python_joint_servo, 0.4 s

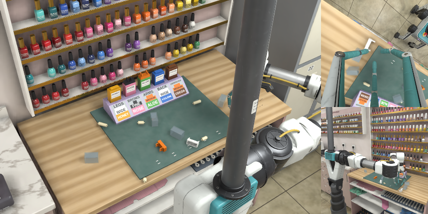R joints 106 97 -102 124 88 -89 -63, 396 -518 71, 2 1 -100, 1 100 1, 43, tips 0 -28 199, 24 14 199, -24 14 199. Torso joints 290. Base. Camera -329 477 1192, 58 -45 -68, -59 -81 4
arm.servo_j([1.842, 1.699, -1.776, 2.168, 1.533, -1.550, -1.092])
arm.gripper.move(0.043)
arm.move_thumb(0.000, -0.028, 0.199)
arm.move_index(0.024, 0.014, 0.199)
arm.move_middle(-0.024, 0.014, 0.199)
torso.move(0.290)
base.move(0.000, 0.000, 0.000)

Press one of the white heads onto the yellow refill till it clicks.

arm.servo_j([1.815, 1.725, -1.791, 2.173, 1.506, -1.520, -1.154])
arm.move_middle(-0.024, 0.014, 0.200)
